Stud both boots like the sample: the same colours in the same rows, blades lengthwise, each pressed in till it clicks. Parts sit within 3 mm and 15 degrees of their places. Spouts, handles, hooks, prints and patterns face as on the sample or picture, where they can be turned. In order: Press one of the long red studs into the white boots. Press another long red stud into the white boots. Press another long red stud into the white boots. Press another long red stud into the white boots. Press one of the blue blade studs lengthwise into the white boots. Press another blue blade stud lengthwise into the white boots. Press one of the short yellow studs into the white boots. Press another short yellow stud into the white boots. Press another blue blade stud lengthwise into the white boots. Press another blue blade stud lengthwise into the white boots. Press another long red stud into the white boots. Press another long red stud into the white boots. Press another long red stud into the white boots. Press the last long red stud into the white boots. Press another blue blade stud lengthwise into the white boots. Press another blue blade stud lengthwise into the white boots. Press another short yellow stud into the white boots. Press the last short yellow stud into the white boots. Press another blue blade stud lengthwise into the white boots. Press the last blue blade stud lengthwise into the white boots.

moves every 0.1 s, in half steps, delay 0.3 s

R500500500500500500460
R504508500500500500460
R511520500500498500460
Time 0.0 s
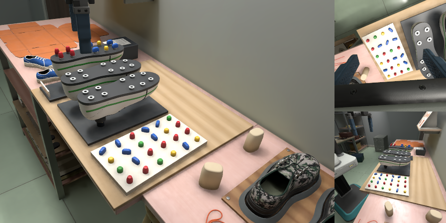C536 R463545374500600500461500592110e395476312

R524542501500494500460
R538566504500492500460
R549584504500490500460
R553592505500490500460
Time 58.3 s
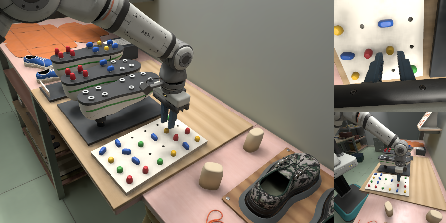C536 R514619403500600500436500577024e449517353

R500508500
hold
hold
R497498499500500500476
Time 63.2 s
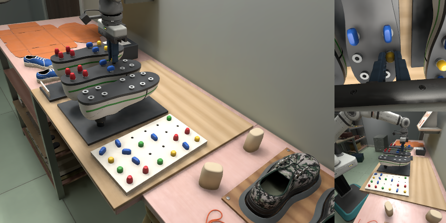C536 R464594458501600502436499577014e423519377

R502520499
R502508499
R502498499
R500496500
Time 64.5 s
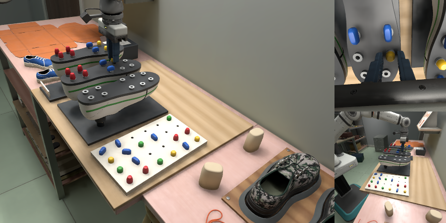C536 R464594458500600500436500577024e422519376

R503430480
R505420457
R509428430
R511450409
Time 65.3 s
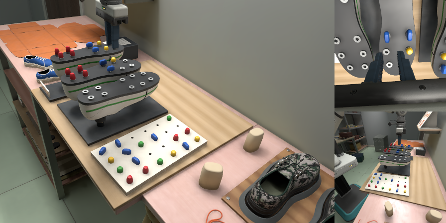C536 R466575441500600501436500577024e420505364

R513532398
R512542400
R513548402
R512554405
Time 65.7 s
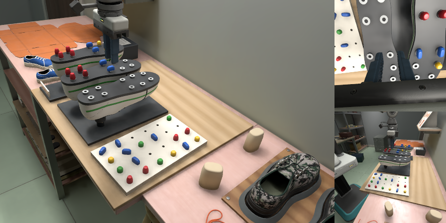C536 R469578419500600501436499577024e418493349

R511558409
R510564412
R512568416
R510572418
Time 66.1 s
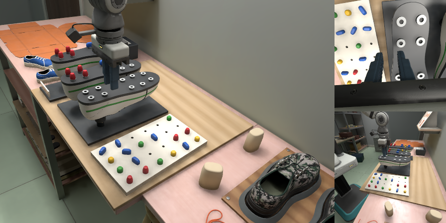C536 R472589399500600501436500577024e417488339

R509576421
R508574428
R507570437
R506556450
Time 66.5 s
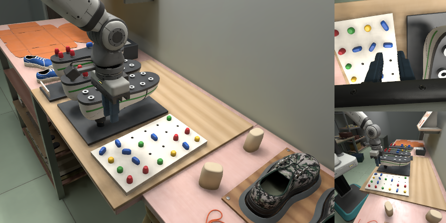C536 R475603382500600500436500577024e420487335

R504538466
R502520482
hold
hold
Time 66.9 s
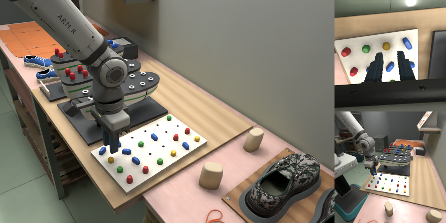C536 R476617370500600500436500577024e426489333

hold
R500520500
R500540500
R500540500
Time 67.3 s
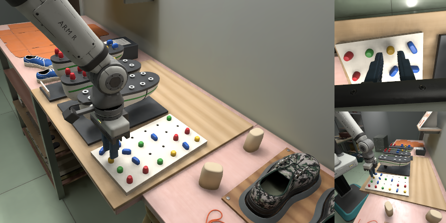C536 R476619368500600500436500577024e428490333

R500522500
R500508500
hold
hold
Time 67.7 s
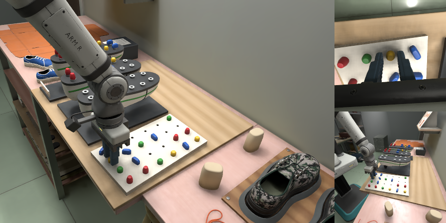C536 R477625368500600500436500577024e431493336

R498498501500500500476
hold
R500500500
hold
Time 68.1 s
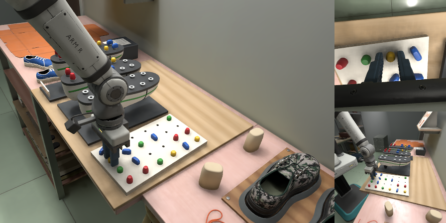C536 R477626369500600500436500577024e432493336

R500498500
R500486500
R501466502
R499438513
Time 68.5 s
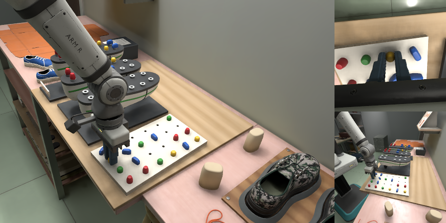C536 R476626369500600500436500577015e432493336

R499418530
R498410550
R499414567
R498424581
